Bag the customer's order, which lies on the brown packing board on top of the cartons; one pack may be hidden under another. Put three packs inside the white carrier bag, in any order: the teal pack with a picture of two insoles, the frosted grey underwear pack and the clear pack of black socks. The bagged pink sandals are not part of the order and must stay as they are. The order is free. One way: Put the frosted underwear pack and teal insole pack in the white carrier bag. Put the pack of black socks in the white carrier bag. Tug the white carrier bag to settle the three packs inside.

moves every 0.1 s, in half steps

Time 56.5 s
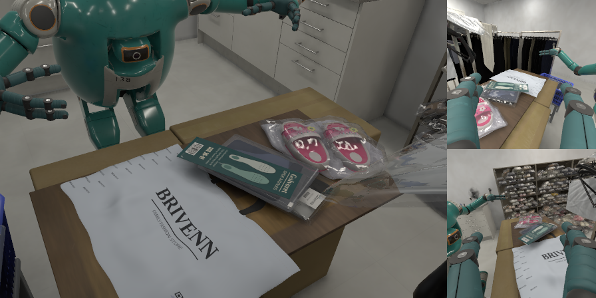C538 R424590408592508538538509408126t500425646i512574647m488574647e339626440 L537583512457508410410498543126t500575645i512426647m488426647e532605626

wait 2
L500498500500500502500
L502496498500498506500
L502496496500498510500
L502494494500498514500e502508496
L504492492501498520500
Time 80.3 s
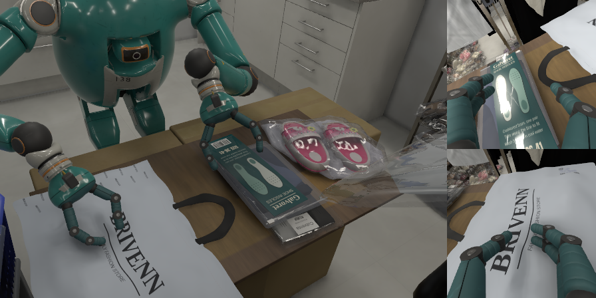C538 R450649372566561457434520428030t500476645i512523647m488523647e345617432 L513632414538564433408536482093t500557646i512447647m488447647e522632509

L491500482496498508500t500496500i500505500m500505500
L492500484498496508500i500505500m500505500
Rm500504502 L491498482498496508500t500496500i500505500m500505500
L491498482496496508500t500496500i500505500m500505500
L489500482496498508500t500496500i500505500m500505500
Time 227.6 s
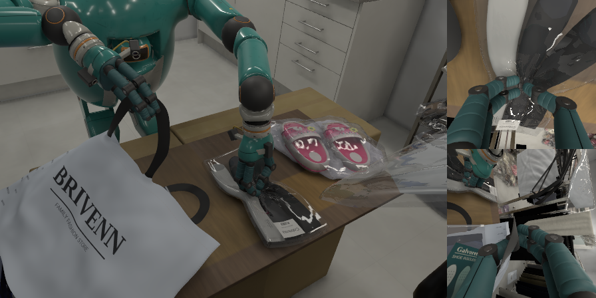C538 R470589390574542447517412455000t500500644i512501646m488499646e353570423 L524650406507599489577501564004t500511641i512489644m488491644e515588487

Li500511496m500513495
hold
hold
Lt500489495
Li500510496m500512495
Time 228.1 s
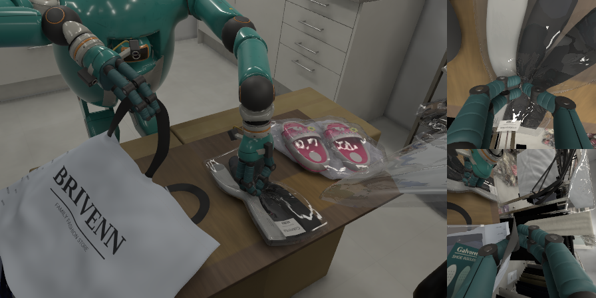C538 R470589390574542447517412455000t500500644i512501646m488499646e353570423 L524650406507599489577501564001t500509641i512490644m488493644e515588487

hold
L506514504
Li500510496
hold
hold
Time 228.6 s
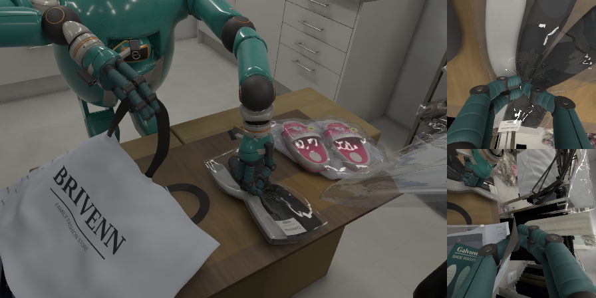C538 R470589390574542447517412455000t500500644i512501646m488499646e353570423 L524650406507599489577501564000t500509641i512491644m488494644e514588487

Lt500489495i500510496m500511495
hold
hold
Li500511496m500512495
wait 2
Lt500489495
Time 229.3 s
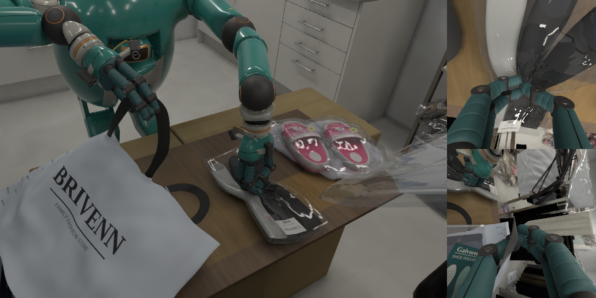C538 R470589390574542447517412455000t500500644i512501646m488499646e353570423 L524650406507599489577501564000t500508641i512492644m488495644e514588487

hold
hold
Lt500489495
Li500511496m500512495
hold
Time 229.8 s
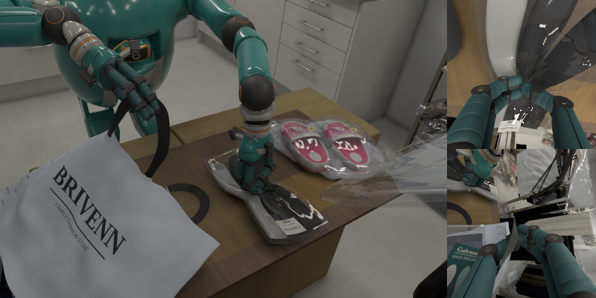C538 R470589390574542447517412455000t500500644i512501646m488499646e353570423 L524650406507599489577501564000t500507642i512493644m488496645e514588487

Lt500489495
Lt500488494m500512494
L504514506i500511495m500512494
L504510506
L506504504m500512494
L504498504
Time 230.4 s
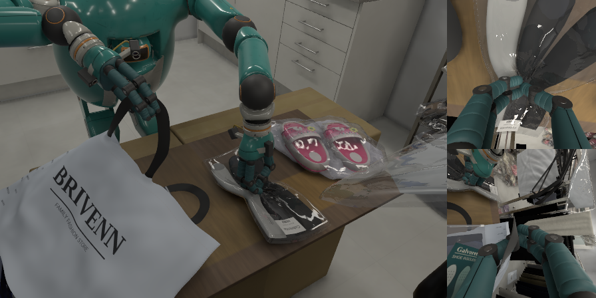C538 R470589390574542447518412455000t500500644i512501646m488499646e353570423 L525649406507599490577501564000t500506641i512494644m488496645e515587487

L504496504m500512494
L506490506500498502500t500490495
L504484506498498504500i500510496m500512495
L502480506498498506500t500490495i500510496
L500476506496498508500i500510496
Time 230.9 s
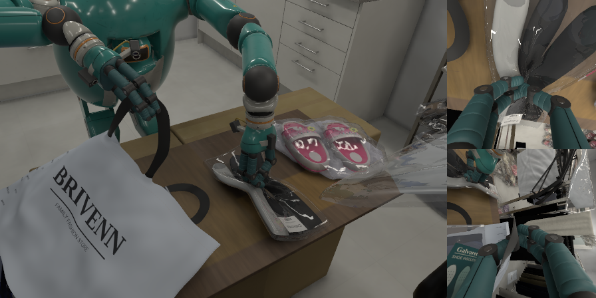C538 R471589390574542447518413455000t500500644i512501646m488499646e353570423 L525644407505599489576504564000t500503641i512496644m488499645e518586488

L500470504496498510500t500490495i500510496m500511494
L500468504496498510500t500489495i500510496
L498466504496498508500m500512493
L498470504496498508500t500489494i500510495
L498480502496500506500t500488494i500511495m500513493
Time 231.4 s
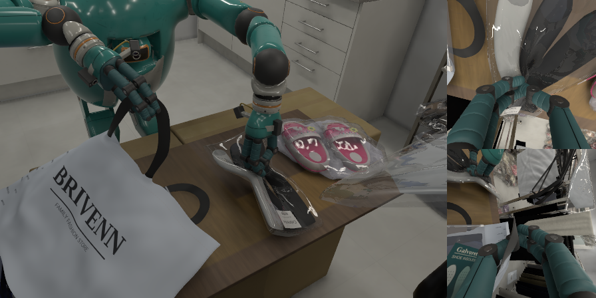C538 R470589390574542447518412455000t500500644i512501646m488499646e353570423 L524636408497599485574513566000t500503642i512497644m488499645e523583491

L500492500
hold
Lt500488493i500511495m500514493
hold
hold
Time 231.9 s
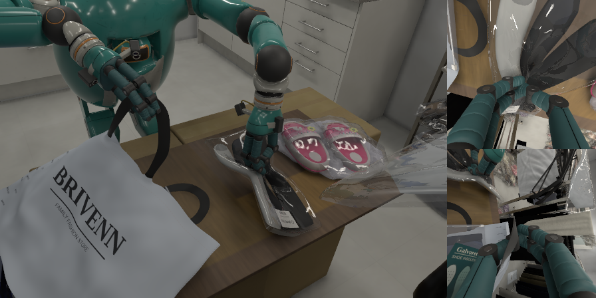C538 R470589390574542447518413455000t500500644i512501646m488499646e353570423 L524635408495599484575514565000t500502642i512498645m488500646e524583492

Lt500487493i500512494m500514492
hold
hold
Li500512494m500515492
hold
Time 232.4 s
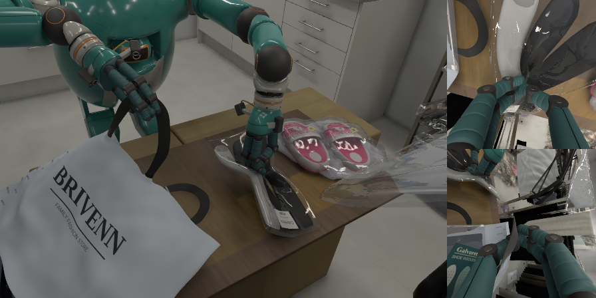C538 R471589390574542447518413455000t500500644i512501646m488499646e353570423 L524635408495599484575514565000t500502642i512498645m488500646e524583492

hold
hold
Lt500486492
hold
Li500512494
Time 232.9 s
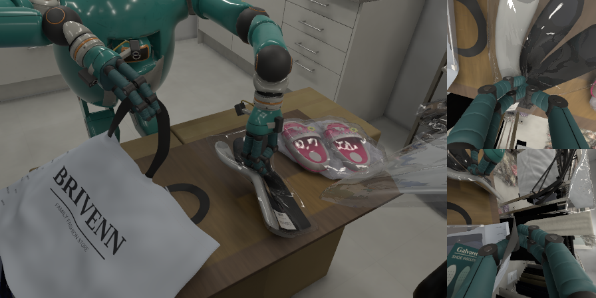C538 R471589390574542447518413455000t500500644i512501646m488499646e353570423 L524635408495599484575514565000t500502642i512498645m488502646e524583492

hold
hold
Li500513493m500514492
hold
hold
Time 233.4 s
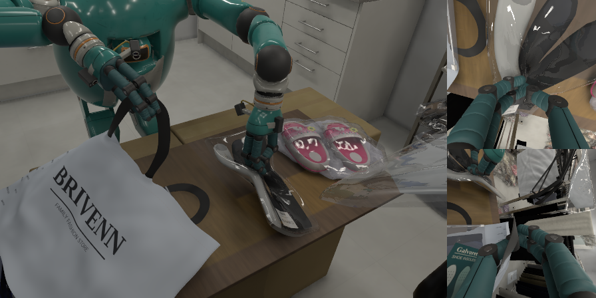C538 R471589390574542447518413455000t500500644i512501646m488499646e353570423 L524635408495599484575514565000t500503643i512499645m488501646e524583492

hold
hold
hold
Lt500485491
hold
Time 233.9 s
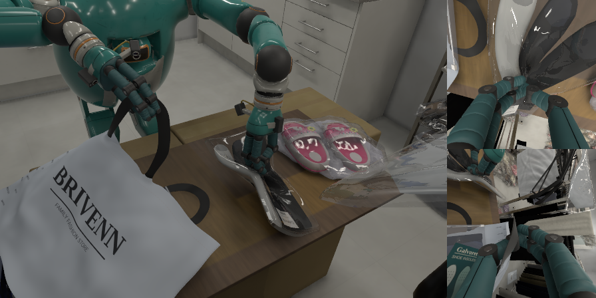C538 R471589390574542447518413455000t500500644i512501646m488499646e353570423 L524635408495599484575514565000t500503643i512499645m488502646e524583492

hold
hold
hold
hold
hold
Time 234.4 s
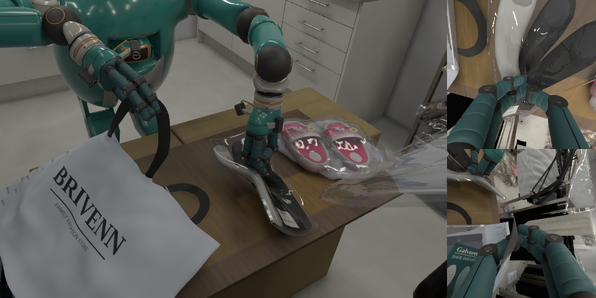C538 R471589390574542447518413455000t500500644i512501646m488499646e353570423 L524635408495599484575514565000t500503643i512499645m488502646e524583492

hold
hold
hold
hold
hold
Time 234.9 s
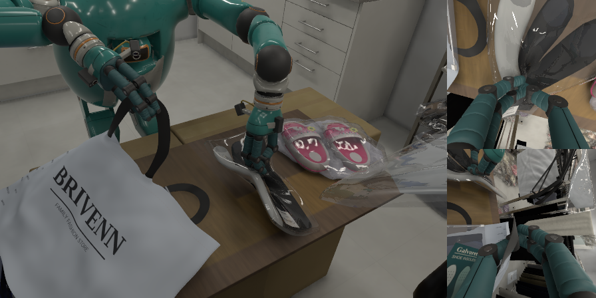C538 R471589390574542447518413455000t500500644i512501646m488499646e353570423 L524635408495599484575514565000t500503643i512498645m488502646e524583492

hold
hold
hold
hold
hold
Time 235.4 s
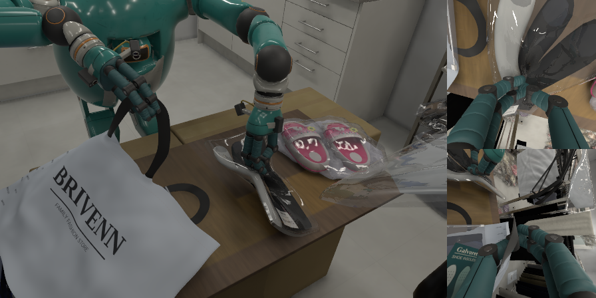C538 R471589390574542447518413455000t500500644i512501646m488499646e353570423 L524635408495599484575514565000t500503643i512498645m488502646e524583492

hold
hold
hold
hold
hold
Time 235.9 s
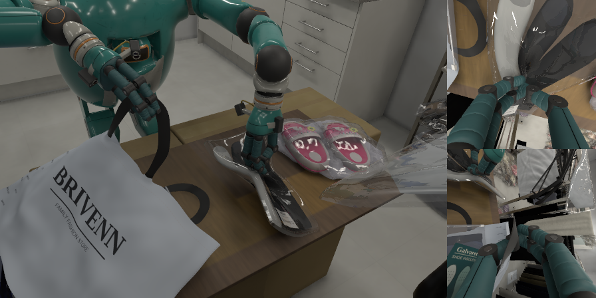C538 R471589390574542447518413455000t500500644i512501646m488499646e353570423 L524635408495599484575514565000t500503643i512498645m488502646e524583492

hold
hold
R490498494500502500500 L494480504494498510500
R478496489e482488509 L490460506487498520500e543488529
R474494487500502500500 L490452508485500522500
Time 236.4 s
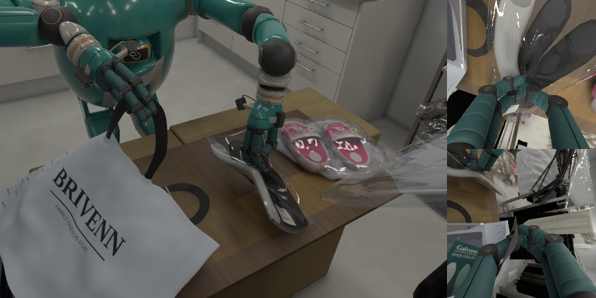C538 R469589389573542447517413455000t500500644i512501646m488499646e351569424 L524632408491598481573520565000t500503643i512498645m488503646e528582495

R474494487500502500500 L486454508485500522500
R474496485500504500500 L482458505483498525500
R474496485 L480462503483498525500
R474496485 L472470499483498523500
R474496487500502500500 L464476495481496523500
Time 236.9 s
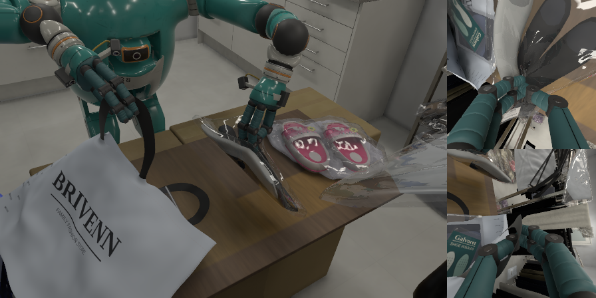C538 R461587385572542445516412455000t500500644i512501646m488499646e345568427 L518620409469588465564547561000t500503643i512498645m488503645e537583503

R474494485500504500500 L460480491479496523500
R476494487 L458482491479496523500
R476494487500504500500 L456482491479496523500
R474496485 L456482489479496523500
R474496485500502500500 L458486491481496523500t500486492
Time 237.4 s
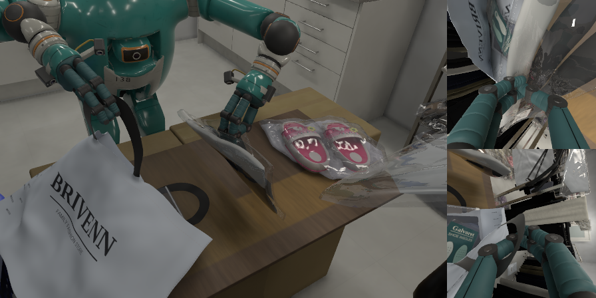C538 R454586381570542443515412454000t500500644i512501646m488499646e340566430 L506614406454572448549570553000t500502642i512499645m488503645e542591508

R478496487500502502500 L458484491481498521500
R486496492 L472490495486498512500
hold
R500500500
Li500513493
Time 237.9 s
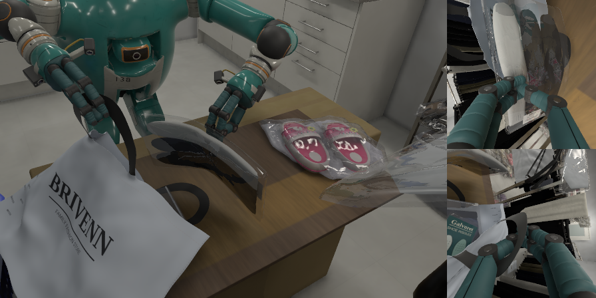C538 R451585379570542442515413454000t500500644i512501646m488499646e338566432 L500611405449562440540579546000t500501642i512499645m488504645e543596511

hold
hold
hold
hold
hold
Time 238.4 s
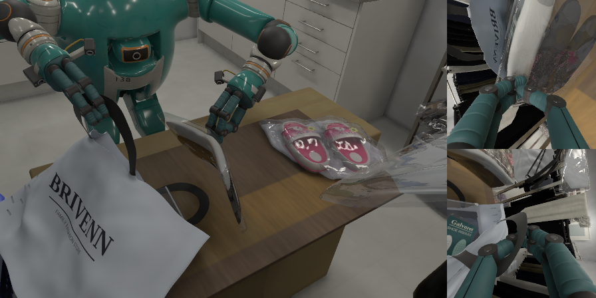C538 R451585379570542442515413454000t500500644i512501646m488499646e338566432 L500611405449562440541579546000t500498641i512500645m488502646e543596511

L500498500
hold
hold
hold
hold
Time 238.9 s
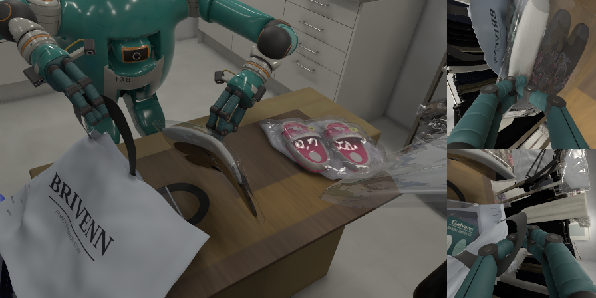C538 R451585379570542442515413454000t500500644i512501646m488499646e338566432 L500611405449562440541579546000t500498641i512501644m488504645e543596510

hold
hold
hold
hold
hold
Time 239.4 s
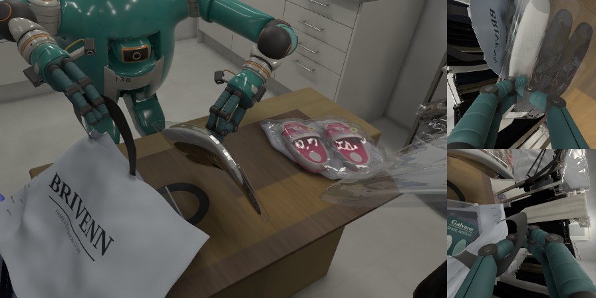C538 R451585379570542442515413454000t500500644i512501646m488499646e338566432 L500611405449562440541579546000t500498641i512501644m488504645e543596510

hold
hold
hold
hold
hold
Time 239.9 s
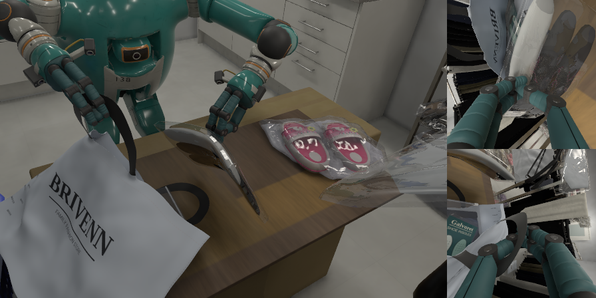C538 R451585379570542442515413454000t500500644i512501646m488499646e338566432 L500611405449562440541579546000t500498641i512501644m488504645e543596510

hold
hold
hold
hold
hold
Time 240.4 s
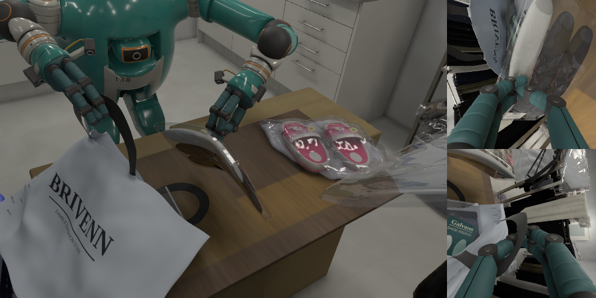C538 R451585379570542442515413454000t500500644i512501646m488499646e338566432 L500611405449562440541579546000t500498641i512501644m488504645e543596510

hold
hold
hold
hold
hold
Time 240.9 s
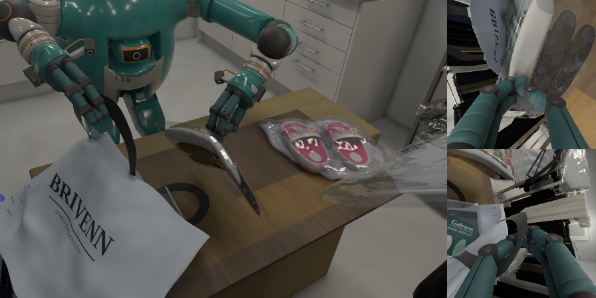C538 R451585379570542442515413454000t500500644i512501646m488499646e338566432 L500611405449562440541579546000t500498641i512501644m488504645e543596510

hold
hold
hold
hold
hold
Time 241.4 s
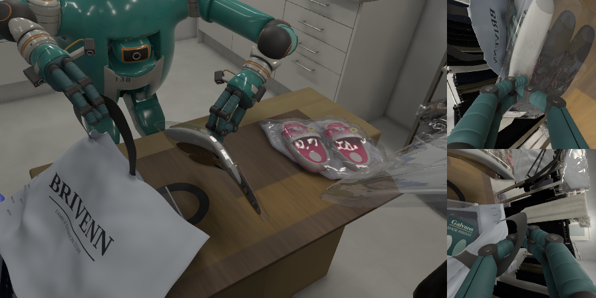C538 R451585379570542442515413454000t500500644i512501646m488499646e338566432 L500611405449562440541579546000t500498641i512501644m488504645e543596510

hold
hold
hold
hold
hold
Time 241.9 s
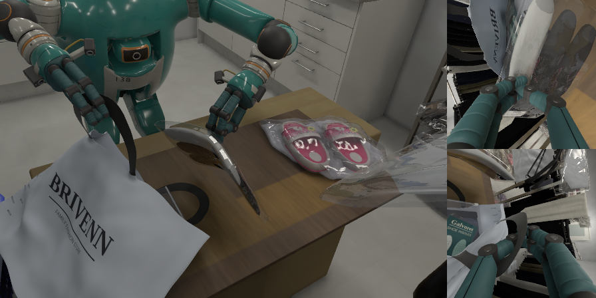C538 R451585379570542442515413454000t500500644i512501646m488499646e338566432 L500611405449562440541579546000t500498641i512501644m488504645e543596510

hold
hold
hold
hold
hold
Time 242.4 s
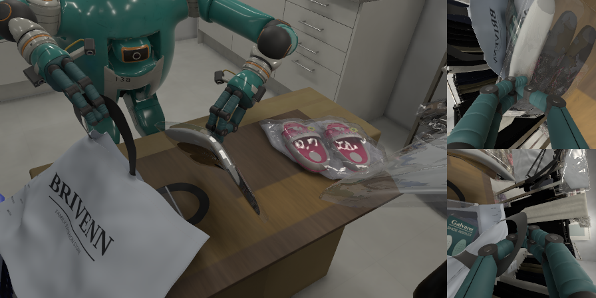C538 R451585379570542442515413454000t500500644i512501646m488499646e338566432 L500611405449562440541579546000t500498641i512501644m488504645e543596510

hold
R498504500 L496514504502500500500
R496508498 L490528508504500498500
R496508498 L488536508506502496500e502504504
R496508498 L488534508504502496500
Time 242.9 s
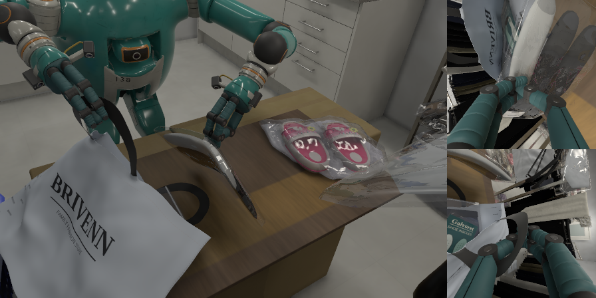C538 R450587378570542442515413454000t500500644i512501646m488499646e338566432 L498616406449564442542577548000t500498641i512502644m488504645e543597511

R496508498 L488532508504500496500
R496508498 L486530504506500496500
R496508496 L482526501506502496500
R496510496 L482522497504500496500
R496510498 L482518493504500496500
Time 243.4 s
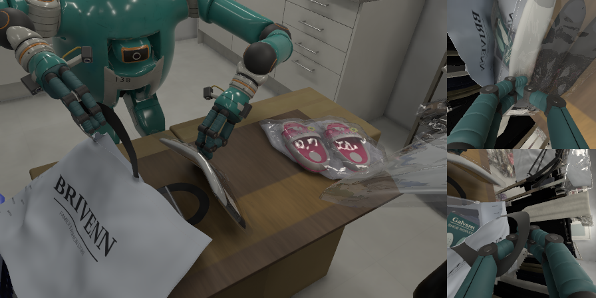C538 R449589378570542442515413454000t500500644i512501646m488499646e337567432 L494624407452568445545573551000t500498641i512501644m488504645e542599510

R496508498 L480518493504500496500
R496508498 L478518493504500496500
R496508498 L480518491504500496500
R498508498 L480518491504500496500
R496508498 L480518493504500496500
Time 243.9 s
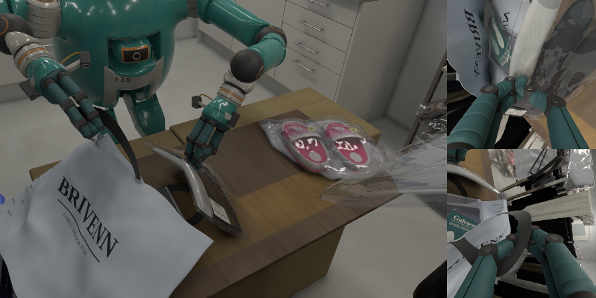C538 R448591377570542442515413454000t500500644i512501646m488499646e336567433 L489630405454572448548569554000t500498641i512501644m488504645e538599505

R496510498 L478518493
R496508498 L480516493504500498500
R498504498 L488510494
hold
hold
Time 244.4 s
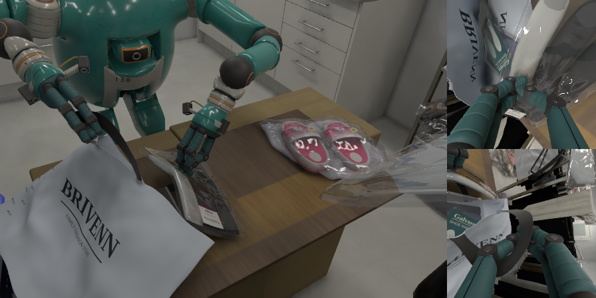C538 R448593377570542442515413454000t500500644i512501646m488499646e336567433 L485633404455574450549567556000t500498641i512502644m488504645e535600503

hold
hold
hold
hold
L502498500
hold
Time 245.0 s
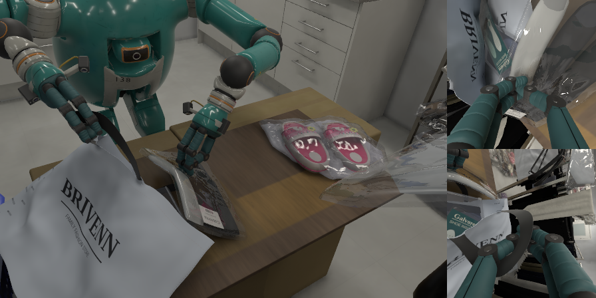C538 R448593377570542442515413454000t500500644i512501646m488499646e336567433 L485633404455574450549567556000t500498641i512502644m488504645e535600503

hold
hold
hold
hold
hold
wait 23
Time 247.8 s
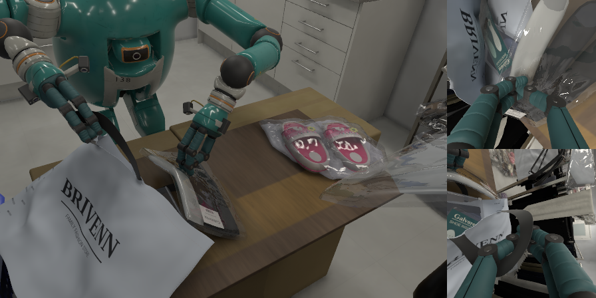C538 R448593377570542442515413454000t500500644i512501646m488499646e336567433 L485633404455574450549567556000t500498641i512502644m488504645e535600503

hold
hold
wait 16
L490504490500498498500
L481508483500494498500
L477510479498492500500
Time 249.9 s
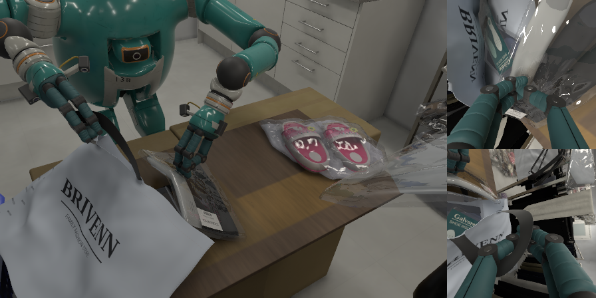C538 R448593377570542442515413454000t500500644i512501646m488499646e336567433 L483633402456575450549567556000t500498641i512502644m488504645e533600501

L479510479498492500500
L479510479500492500500
R500500500 L477508477500492500500
L477506477498492500500e479494483
L475504479498494502500i500509495
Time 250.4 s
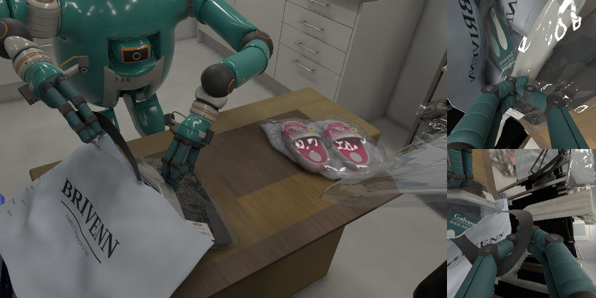C538 R448593377570542442515413454000t500500644i512501646m488499646e336567433 L477636396460574446544567560000t500498641i512503643m488504645e528600496

L473504479498496502500
L471504477496498502500
L471502477
L471502479496498500500
R500498500 L471500479496498502500
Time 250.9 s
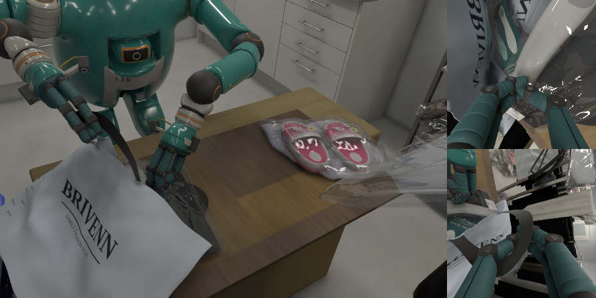C538 R448593377570542442515413454000t500500644i512501646m488499646e336567433 L469637390461573443542569559000t500498641i512503643m488504645e521600492

R498496498 L469500479496498502500
R496494498 L471502477
R496492498 L471504477496498502500
R498492498 L471504479
R498494498 L471504479496500502500
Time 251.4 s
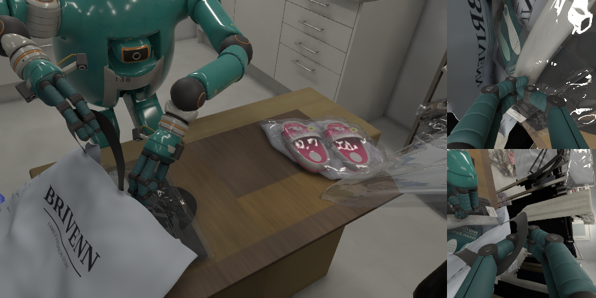C538 R447591376570542442515413454000t500500644i512501646m488499646e335567433 L461638384460570441539571558000t500498641i512503643m488504645e512600488

R496496498 L469502479494502504500
R496494498 L469504479494502504500
R498494500 L469504479494502502500
R498494500 L471504479494500502500
R496494498 L471504481494500504500
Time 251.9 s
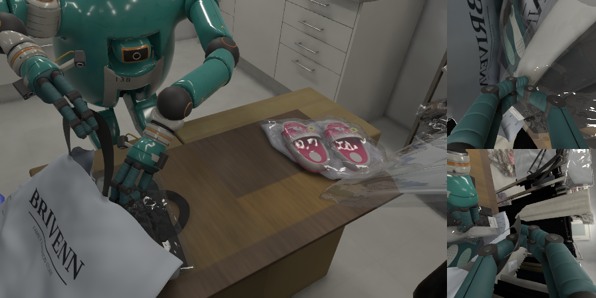C538 R446590376570542442515413454000t500500644i512501646m488499646e335566434 L453639378458566438538575554000t500499641i512503643m488504645e503601485

R496494498 L473504481
L482502489
L492500496498500500500
hold
L502502500
